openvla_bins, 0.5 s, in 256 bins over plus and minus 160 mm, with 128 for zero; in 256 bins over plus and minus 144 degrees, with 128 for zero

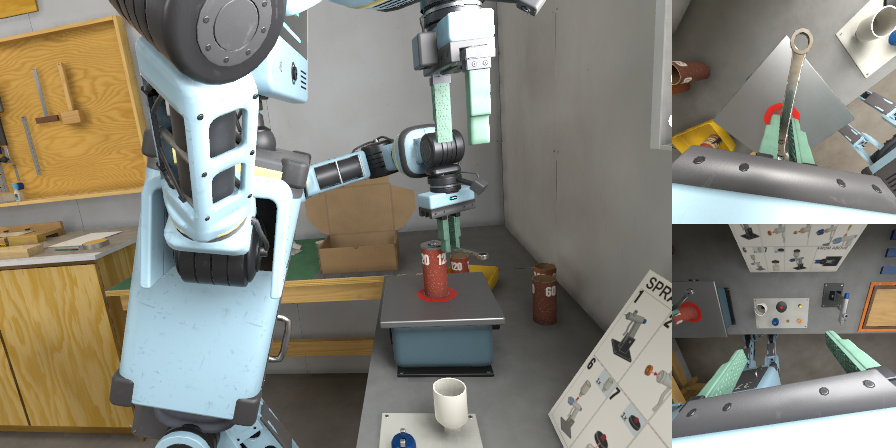R 146 -108 492, 12 97 21, 5 21 -98, 110. L 247 45 896, 15 96 22, -91 22 -34, 14. Base. Camera 531, -12 -97 -21

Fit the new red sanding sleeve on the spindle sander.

128 128 128 128 128 128 255 140 126 131 127 122 127 1 128 128 128
